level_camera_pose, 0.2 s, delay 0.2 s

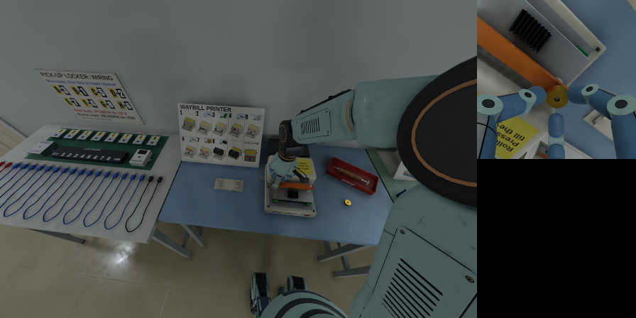R 160 552 338, 0 100 0, -100 0 -8, 28, tips 0 -22 146, 19 11 146, -20 11 146. Base. Camera 692, 0 78 63, 100 0 0
R540638335500600500400500492028t500500500i500500500m500500500 B500500500

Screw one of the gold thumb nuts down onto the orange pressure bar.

R540639335500600500450500413028
